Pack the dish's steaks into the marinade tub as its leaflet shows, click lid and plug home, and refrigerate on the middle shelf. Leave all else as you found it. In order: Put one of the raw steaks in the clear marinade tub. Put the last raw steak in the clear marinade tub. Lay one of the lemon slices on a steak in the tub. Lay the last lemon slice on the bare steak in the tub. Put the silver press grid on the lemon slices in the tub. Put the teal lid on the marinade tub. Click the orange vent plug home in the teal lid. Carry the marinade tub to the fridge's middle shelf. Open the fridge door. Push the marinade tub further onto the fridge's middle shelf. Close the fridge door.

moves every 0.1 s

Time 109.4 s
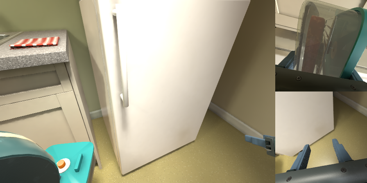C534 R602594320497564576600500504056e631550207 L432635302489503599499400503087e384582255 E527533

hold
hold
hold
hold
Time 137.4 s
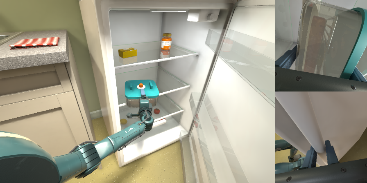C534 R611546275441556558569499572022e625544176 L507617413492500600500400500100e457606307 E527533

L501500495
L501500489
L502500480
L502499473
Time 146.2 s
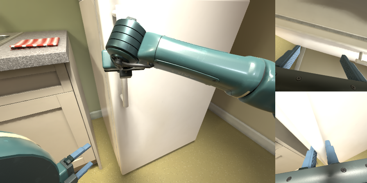C534 R487546354488557581599498516022e563530281 L451629326554515583508401512100e380558286 E527533

R502494506501502503540
R501498503499501502540
R500500499499500501540
R501500499500500501537
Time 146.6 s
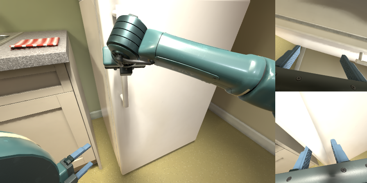C534 R488544355488556582599500515053e563530281 L451629326554515583508401512100e380558286 E527533

R501500499
R502500494
R503500486
R506500475
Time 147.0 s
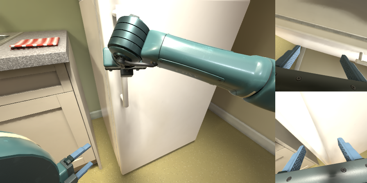C534 R489544352487556582599500515081e565530281 L451629326554515583508401512100e380558286 E527533

R508500467
R508500466
R506500469
R504500477
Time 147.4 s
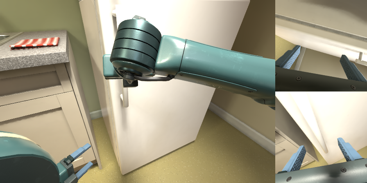C534 R491544338487556582599501515081e572529279 L451629326554515583508401512100e380558286 E527533

R503500486
R502501494
R501500498
hold
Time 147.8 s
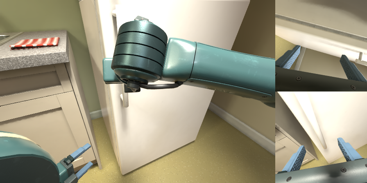C534 R492545335487556582599501515081e574529279 L451629326554515583508401512100e380558286 E527533

hold
hold
hold
R499501501
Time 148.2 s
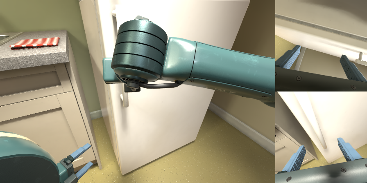C534 R492545335487556582599501515081e574529279 L451629326554515583508401512100e380558286 E527533

hold
hold
hold
hold
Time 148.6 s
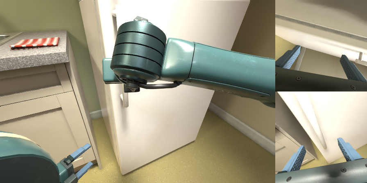C534 R492545335487556582599500515081e573529279 L451629326554515583508401512100e380558286 E527533

hold
hold
hold
hold
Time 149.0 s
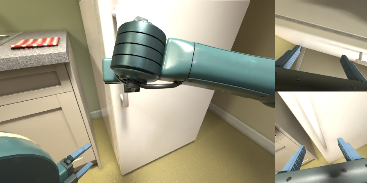C534 R492545335487556582599500515081e573529279 L451629326554515583508401512100e380558286 E527533

hold
hold
hold
hold
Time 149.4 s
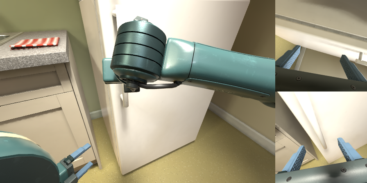C534 R492545335487556582599500515081e573529279 L451629326554515583508401512100e380558286 E527533

hold
hold
hold
hold
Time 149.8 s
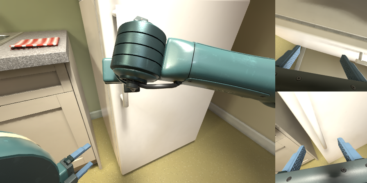C534 R492545335487556582599500515081e573529279 L451629326554515583508401512100e380558286 E527533

done
